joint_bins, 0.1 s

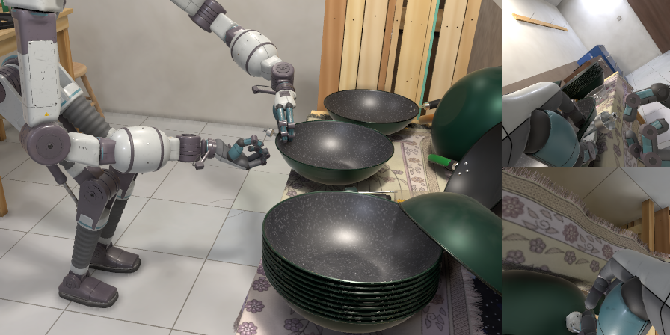R joints 26 13 -45 91 -98 -24 -53, 619 68 611, 86 12 50, 40 45 -80, 3, tips 24 40 132, 27 73 134, 9 54 91. L joints 63 48 -62 90 129 -31 -89, 673 107 629, 20 -47 -86, -25 82 -51, 5, tips 27 -55 151, 28 -95 155, 6 -64 150. Torso joints 394. Base. Camera 923 -1478 1347, -20 87 -46, 97 23 2

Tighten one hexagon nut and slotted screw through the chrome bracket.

129 129 128 128 129 130 128 9 128 128 128 127 130 128 128 128 128 128 128 128 128 128 128 128 0 128 128 128 128 128 128 128 128 128 128 128 128 128
